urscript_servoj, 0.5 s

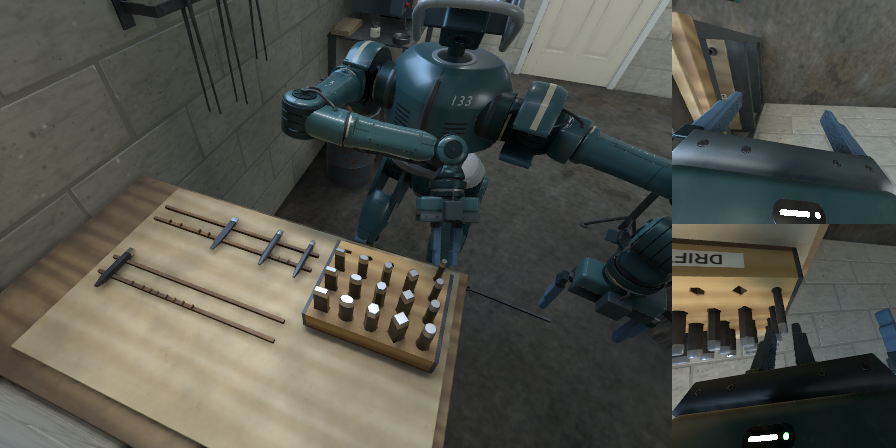R joints 99 -3 -93 107 -128 78 -95, 403 170 133, 61 36 -71, -52 86 0, 23. L joints 76 83 -64 109 93 -102 27, 379 420 114, 0 0 -100, 0 100 0, 110. Torso joints 287. Base. Camera 852 190 664, -58 -35 -74, -53 85 1
servoj([1.7207, -0.0454, -1.6205, 1.8704, -2.2341, 1.3567, -1.6504]) # right
rq_move(203) # right
servoj([1.3338, 1.4416, -1.1172, 1.9097, 1.6160, -1.7869, 0.4668]) # left
rq_move(0) # left
set_torso([0.287])
set_base([0.000, 0.000, 0.0000])

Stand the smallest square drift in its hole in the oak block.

servoj([1.7096, 0.2153, -1.5049, 2.0113, -2.2006, 1.3716, -1.4860]) # right
set_base([0.000, 0.000, -0.0001])
